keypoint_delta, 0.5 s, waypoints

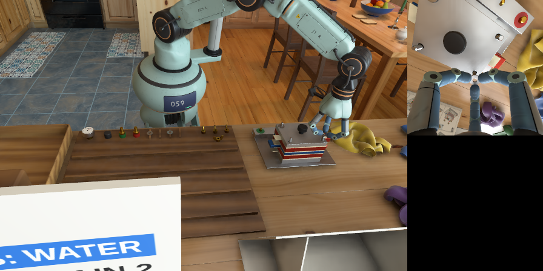R 421 560 715, 0 100 1, 99 0 13, 15, tips 0 -16 133, 13 7 132, -14 8 131. Base. Camera 681, 3 63 77, 100 -5 0

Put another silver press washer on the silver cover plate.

R499508500515500501486500497t500502499i496498497m504498497 B500500500
